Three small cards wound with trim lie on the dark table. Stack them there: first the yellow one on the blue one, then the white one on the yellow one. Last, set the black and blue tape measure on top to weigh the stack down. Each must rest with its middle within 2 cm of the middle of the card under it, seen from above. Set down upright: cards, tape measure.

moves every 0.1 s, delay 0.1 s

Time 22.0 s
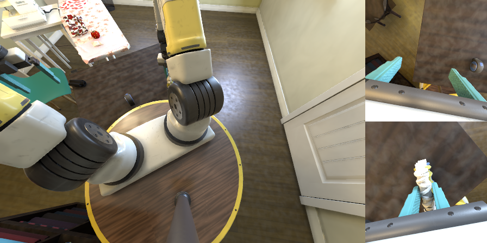C564 R480653406500600500600500493028e489505369 L344608345500600500588500547110e394490292

hold
R500499499
hold
hold
hold
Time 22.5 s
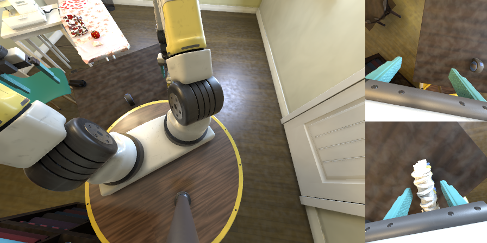C564 R480653406500600500600500493066e489505369 L344608345500600500588500547110e394490292

R501493500500500500518
R501484499
R500470499
R497459497500499500500
R482459490500495500500
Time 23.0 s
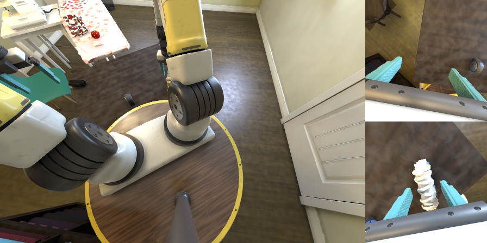C564 R480646406500600500600500493066e490500365 L344608345500600500588500547110e394490292

R465468483500491500500
R453488477500487500500
R448507474500485500500
R447519474500484500500
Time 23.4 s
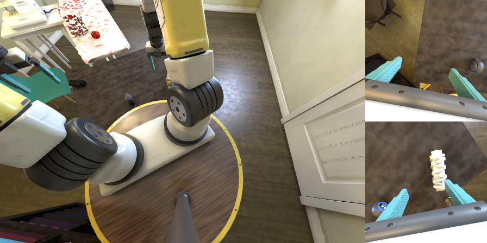C564 R466633399500600500600500506084e486492354 L344608346500600500588500547110e394490292

R447524474500483500500
R448525474500482500500
R448524474500482500500
R448522474500483501500
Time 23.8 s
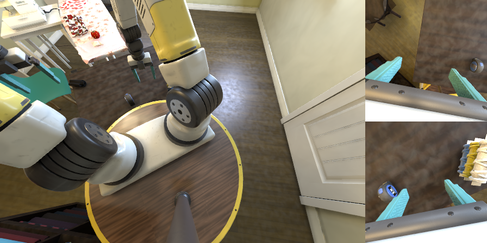C564 R443643388501600500595499531084e470499353 L344608346500600500588500547110e394490292

R448519474500484501500
R452515476500487501500
R459511479500491501500
R471506485500494501500
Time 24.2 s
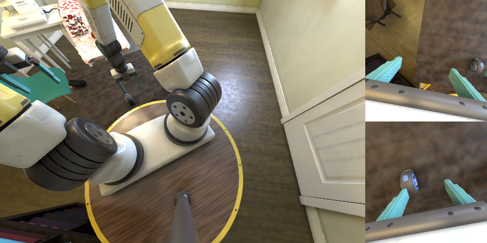C564 R423651379501600500586499551084e455507350 L344608345500600500588500547110e394490292

R483503491
R493501496
R499500499
hold
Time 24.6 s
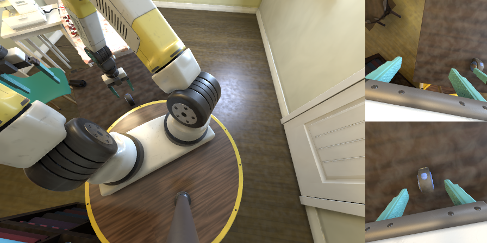C564 R412654373500600500582500557084e449510347 L344608345500600500588500547110e394490292

R501499500
R501499500500499500500
hold
R501502500500500500500
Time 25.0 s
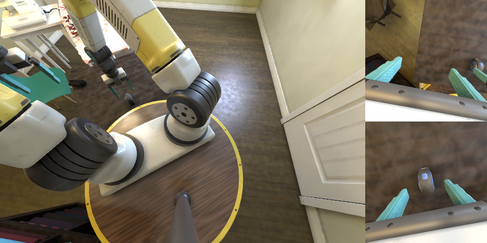C564 R411654373500600500582500557084e449510347 L344608345500600500588500547110e394490292

R502507499
R502516500
R501527500
R501532500
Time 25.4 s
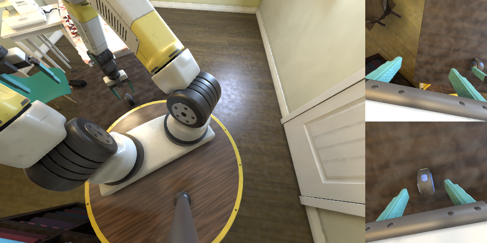C564 R411659373500600500582500557084e447512349 L344608346500600500588500547110e394490292

R501532500
R501526499
R501517499
R500508500
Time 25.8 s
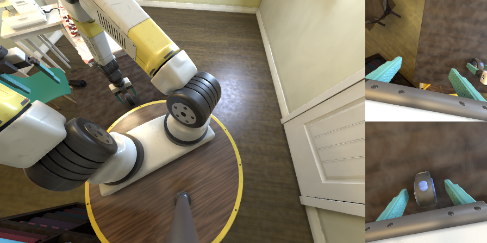C564 R412672373500600500582500557084e442523352 L344608345500600500588500547110e394490292

R501503500
L501499500
hold
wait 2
R501499499500500500460
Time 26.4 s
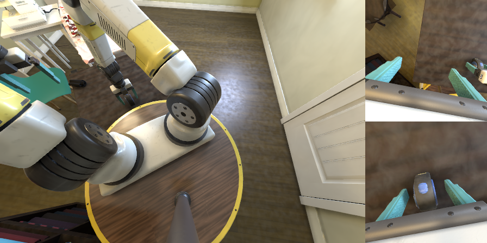C564 R412673373500600500582500557084e441525353 L344608346500600500588500547110e394490292

R501499499500500500460
R501499500500500500460
R501499500500500500460
R501499500500500500468
hold
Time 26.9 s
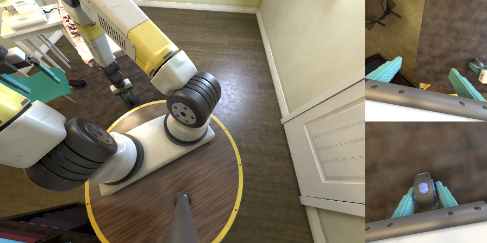C564 R411673373500600500582500557046e441525353 L344608346500600500588500547110e394490292

hold
hold
hold
hold
